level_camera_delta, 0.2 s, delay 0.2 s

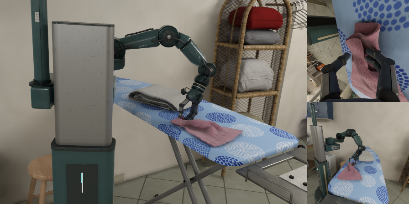R 162 445 1292, -39 88 -27, 71 48 52, 34, tips 0 -25 122, 10 24 123, -10 24 123. Camera 1385, 2 29 96, 100 -6 0

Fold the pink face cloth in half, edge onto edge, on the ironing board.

R498506499519497475501t500500500i500500501m500500500
